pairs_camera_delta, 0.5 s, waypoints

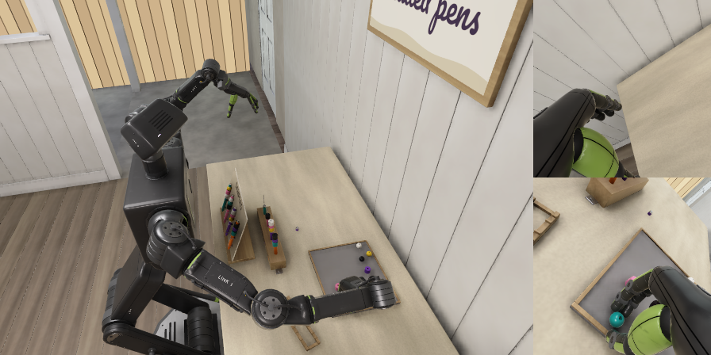R 257 400 1109, 5 78 62, -35 -57 75, 22, tips 14 26 125, 24 62 126, 6 63 126, -10 40 66, -21 39 60. L -101 -272 1470, 5 79 62, -95 22 -21, 96, tips 15 12 123, 21 -106 124, 4 -106 125, -13 -107 122, -28 -104 102. Base. Camera 1035, -5 -79 -62

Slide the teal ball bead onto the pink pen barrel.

R: position x=+0 y=+0 z=+1 rotation rx=+0.1 ry=+0.0 rz=+0.0 grip=-11 thumb thumb_x=+1 thumb_y=+0 thumb_z=+0 index index_x=+0 index_y=-11 index_z=+0 middle middle_x=+0 middle_y=-11 middle_z=-1 ring ring_x=+0 ring_y=+0 ring_z=+0 little little_x=+0 little_y=+0 little_z=-1 | L: position x=+0 y=+0 z=+0 rotation rx=+0.0 ry=+0.0 rz=-0.1 thumb thumb_x=+0 thumb_y=+0 thumb_z=+0 | base forward=+0 left=+0 turn_left=+0.0
